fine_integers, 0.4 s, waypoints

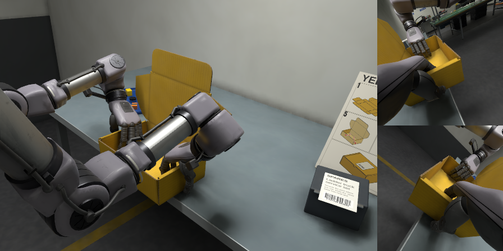R 476 -117 816, 2 4 -100, -5 100 4, 46, tips 15 17 124, 23 78 125, 5 78 125, -14 78 121, -35 78 110. L 462 120 825, -25 -7 -97, 0 100 -7, 4, tips 16 -41 122, 22 -60 125, 5 -60 124, -12 -61 121, -31 -62 109. Base. Camera 32 -557 1317, 65 60 -47, 69 -72 4
47568,-11651,81597,-761,31201,603,4626,1523,1678,12447,2327,7760,12503,500,7846,12511,-1356,7798,12136,-3458,7812,10975,46156,12047,82484,-143,-28850,1037,449,1599,-4065,12240,2162,-6013,12491,500,-6014,12412,-1204,-6109,12071,-3131,-6249,10885,0,0,0

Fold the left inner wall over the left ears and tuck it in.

47195,-11705,80203,-704,31267,197,4983,1495,1551,12462,2302,7925,12657,500,7839,12592,-1348,7803,12132,-3492,7821,10975,45452,12202,80884,-172,-28558,980,0,1773,-5197,11779,2147,-5042,12134,500,-5456,12283,-1230,-6095,12026,-3535,-6169,10891,-3,11,2
